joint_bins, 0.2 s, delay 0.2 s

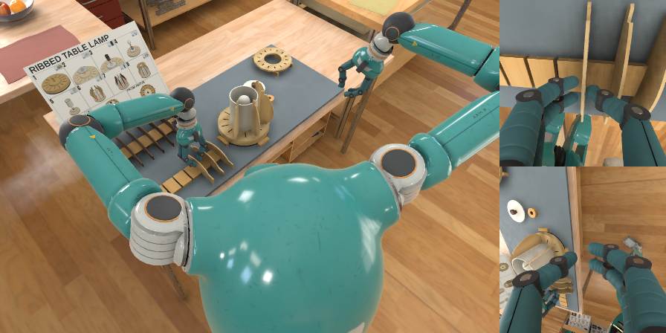R joints 102 102 -81 116 -70 72 4, 426 -338 296, 25 20 -95, -82 -49 -31, 13, tips 0 -16 146, 12 15 147, -12 15 147. L joints 86 51 -84 94 -83 78 -1, 437 149 68, -19 -2 -98, 49 -87 -7, 9, tips 0 13 146, 12 -13 147, -12 -13 147. Torso joints 474. Base. Camera -249 160 953, 56 -17 -81, -25 -97 2

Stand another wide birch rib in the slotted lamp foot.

128 128 128 128 128 128 128 26 128 128 128 128 128 128 128 128 128 128 128 128 128 128 128 128 0 128 128 128 128 130 128 128 130 128 128 128 128 128
